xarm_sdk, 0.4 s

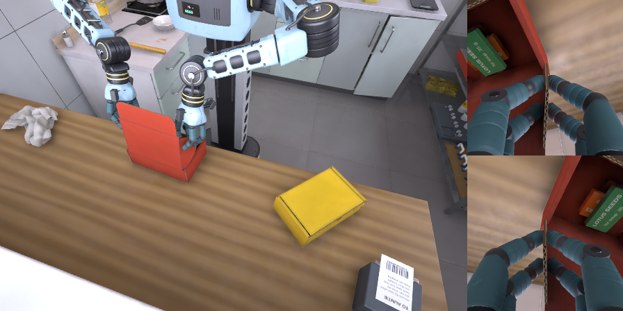R 497 -115 162, 33 5 -94, -33 94 -7, 0, tips 19 -6 131, 19 7 131, -19 8 131, -19 -6 131. L 502 114 162, 32 -6 -94, 36 93 7, 0, tips 18 8 131, 19 -6 130, -19 -7 131, -19 6 130. Base. Camera 910 412 730, -58 -21 -79, -36 93 1
right.set_servo_cartesian([497.4, -115.4, 161.6, -176.0, 18.8, -159.2])
right.set_gripper_position(0)
right.move_thumb(18.6, -6.5, 131.2)
right.move_index(18.6, 6.8, 130.6)
right.move_middle(-18.6, 7.5, 131.3)
right.move_ring(-18.6, -6.1, 131.0)
left.set_servo_cartesian([501.8, 114.5, 161.8, 176.0, 18.8, 157.6])
left.set_gripper_position(0)
left.move_thumb(18.4, 7.7, 130.6)
left.move_index(18.6, -5.8, 130.1)
left.move_middle(-18.6, -7.5, 130.7)
left.move_ring(-18.6, 6.2, 130.2)
base.move(0.0, 0.0, 0.0)

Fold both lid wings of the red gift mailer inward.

right.set_servo_cartesian([464.0, -101.7, 131.5, -181.9, 43.7, -185.0])
right.move_thumb(18.5, 7.1, 124.4)
right.move_index(18.6, -9.6, 121.9)
right.move_middle(-18.6, -13.4, 119.8)
right.move_ring(-18.6, 10.8, 121.7)
left.set_servo_cartesian([467.9, 101.7, 131.8, 182.1, 43.9, 183.2])
left.set_gripper_position(1)
left.move_thumb(18.4, -5.2, 124.5)
left.move_index(18.6, 9.3, 121.9)
left.move_middle(-18.6, 10.9, 120.8)
left.move_ring(-18.6, -9.6, 121.7)
